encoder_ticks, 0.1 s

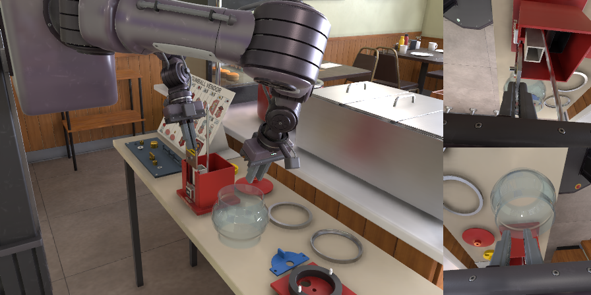R joints 84 60 -108 109 -51 7 46, 428 -171 191, 0 42 -91, -100 0 0, 18. L joints 68 54 -91 119 -54 -6 57, 373 70 197, 0 -47 -88, 100 1 0, 4. Torso joints 876. Base. Camera -65 -845 618, 47 79 -39, 86 -50 1
3006,2735,825,3286,1465,2131,2577,18,2822,2665,1008,3401,1436,1976,2701,4,876,0,0,2048

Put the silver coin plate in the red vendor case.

3006,2735,825,3286,1465,2131,2577,18,2814,2663,1003,3392,1445,1971,2690,0,876,0,0,2048
